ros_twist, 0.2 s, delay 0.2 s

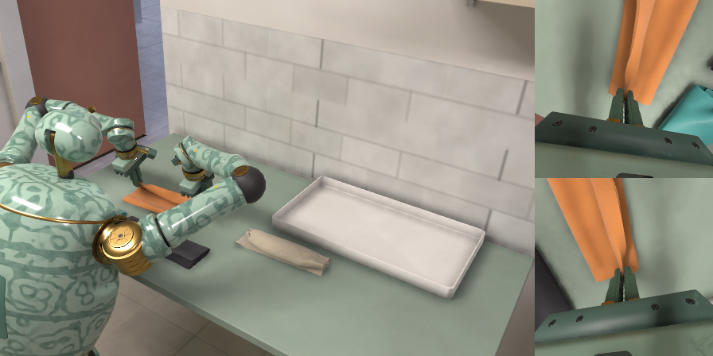R 552 -120 54, 23 2 -97, 97 8 23, 4. L 525 132 57, 24 3 -97, -97 -10 -24, 4. Base. Camera -521 -1063 972, 72 48 -50, 56 -83 2

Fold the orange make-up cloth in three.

right_twist: {linear: {x: -0.049, y: -0.005, z: -0.041}, angular: {x: 0.00, y: -0.18, z: 0.00}}
right_gripper: {position: 0.004}
left_twist: {linear: {x: -0.054, y: -0.006, z: -0.046}, angular: {x: 0.02, y: -0.19, z: 0.00}}
left_gripper: {position: 0.004}
cmd_vel: {linear: {x: 0.000, y: 0.000}, angular: {z: 0.00}}
